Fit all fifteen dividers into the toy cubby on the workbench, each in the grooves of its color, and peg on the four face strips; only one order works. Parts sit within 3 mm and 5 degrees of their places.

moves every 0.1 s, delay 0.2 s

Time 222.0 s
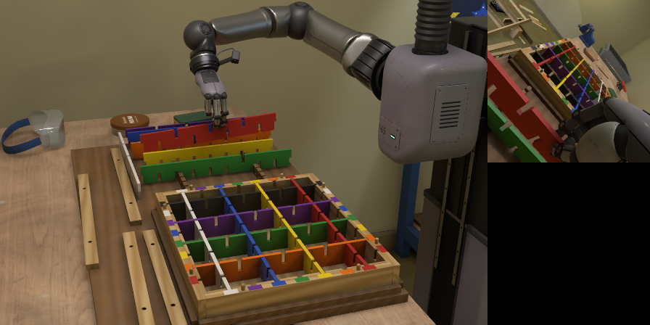C523 R486625585502600493527493404001t512532604i521545605m504546605r492529552e530582657

R527500425
R527500425
R527500425
R526500425e476481447
R526500425
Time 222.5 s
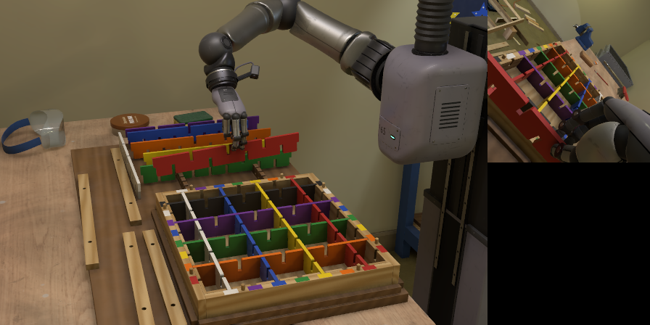C523 R497625554503600493527493404001t512532604i521545605m504546605r492529552e519572640

R526500425
R526500425
R526499425
R527499424
R527500424
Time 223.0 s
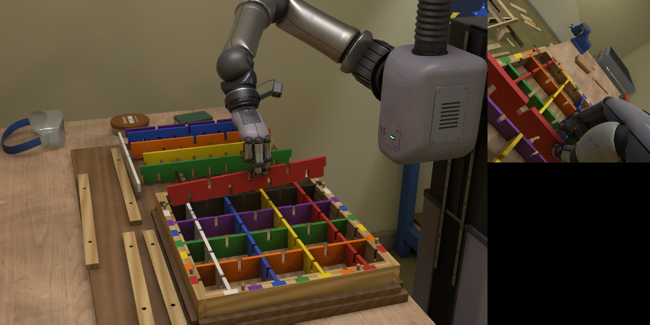C523 R507625522503600493527493404001t512532604i521545605m504546605r492529552e512564614

R527500425
R525501427
R524503432
R519508446
R513513463
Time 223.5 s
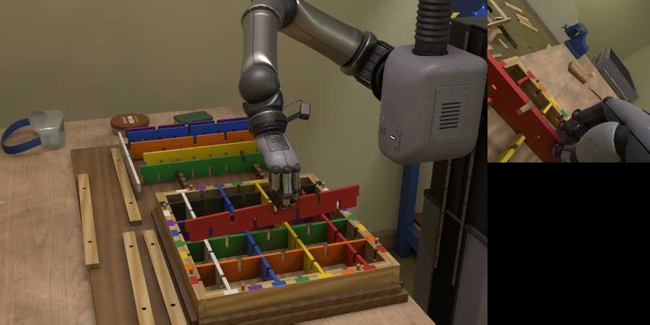C523 R517626491503600494527493404001t512532604i521545605m504546605r492529552e515563584

R507511480
hold
R501502498
hold
hold
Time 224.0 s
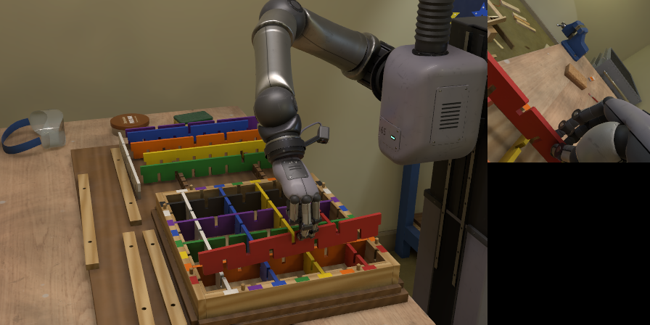C523 R521630479503600493527492404001t512532604i521545605m504546605r492529552e517566574

hold
hold
hold
R500499501
hold
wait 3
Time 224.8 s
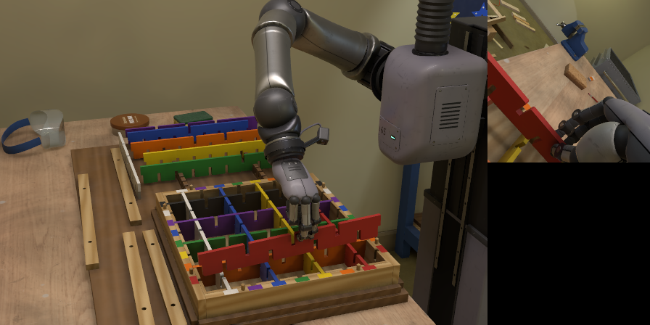C523 R521630479503600493527492404001t512532604i521545605m504546605r492529552e517566574

R502504500500501503500
R502508501500502506500
R503511501500502506500
R502511501
R501512500
R500513500
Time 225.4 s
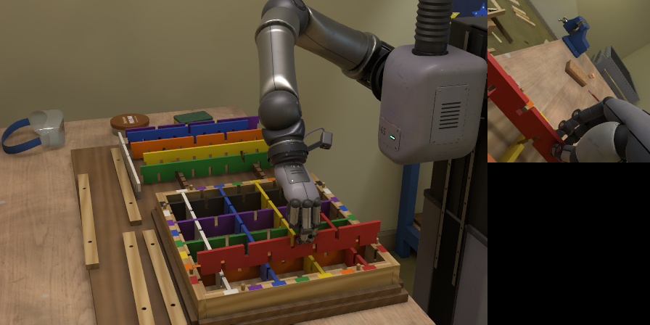C523 R521632479497600493526494404001t512532604i521545605m504546605r492529552e519564573

R501510500
R501505500
hold
hold
hold
